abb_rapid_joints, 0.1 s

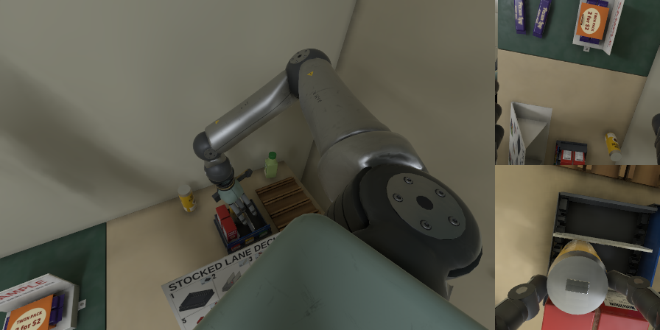R joints 97 47 -127 113 -69 -12 -21, 431 -324 143, -2 -21 -98, -100 9 0, 47, tips 0 -33 145, 23 78 144, 0 32 147, -23 78 145. L joints 144 29 -134 94 -76 45 -52, 541 242 517, 0 0 -100, 97 -26 0, 126, tips 0 76 145, 23 -74 147, 0 -74 147, -23 -74 147. Torso joints 924. Base. Head -46 47. Camera 111 -57 800, 47 -48 -74, -72 -70 0
T_ROB_R: MoveAbsJ [96.6,46.7,-127.4,112.7,-69.3,-12.4,-20.8], vmax, fine, tool0;
T_ROB_R: g_MoveTo 47.4;
T_ROB_R: Set_thumb [0.0,-33.3,144.9];
T_ROB_R: Set_index [23.0,78.1,144.4];
T_ROB_R: Set_middle [0.0,31.8,146.6];
T_ROB_R: Set_ring [-23.0,77.8,144.8];
T_ROB_L: MoveAbsJ [144.5,28.7,-133.9,94.2,-75.7,44.8,-52.2], vmax, fine, tool0;
T_ROB_L: g_MoveTo 126.1;
T_ROB_L: Set_thumb [0.0,75.7,144.9];
T_ROB_L: Set_index [23.0,-74.0,146.6];
T_ROB_L: Set_middle [0.0,-74.0,146.6];
T_ROB_L: Set_ring [-23.0,-74.0,146.6];
Set_torso [924.1];
Set_base [0.0,0.0,0.0];
Set_head [-45.7,47.4];

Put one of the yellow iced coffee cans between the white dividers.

T_ROB_R: g_MoveTo 57.8;
T_ROB_R: Set_thumb [0.0,-40.2,144.9];
T_ROB_R: Set_index [23.0,87.1,140.4];
T_ROB_R: Set_middle [0.0,38.8,146.6];
T_ROB_R: Set_ring [-23.0,86.8,139.8];
Set_base [-0.1,0.0,0.0];
